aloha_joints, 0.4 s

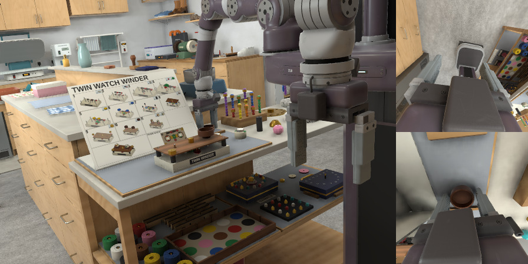R joints 98 79 -8 84 0 25 -13, -7 -652 34, 0 0 -100, -100 -7 0, 64. L joints -2 21 32 103 0 24 2, 405 175 195, 0 0 -100, 0 -100 0, 94. Torso joints 794. Base. Camera 842 469 401, -56 -79 -26, -79 60 -10
[-0.036, 0.362, 0.567, 1.799, 0.002, 0.415, 0.034, 1.00, 1.716, 1.375, -0.141, 1.461, 0.008, 0.442, -0.221, 0.68, 0.794, 0.000, 0.000, 0.000]

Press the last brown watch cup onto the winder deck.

[-0.036, 0.362, 0.567, 1.799, 0.002, 0.415, 0.034, 1.00, 1.716, 1.376, -0.141, 1.458, 0.006, 0.445, -0.222, 0.14, 0.794, 0.000, 0.000, 0.000]
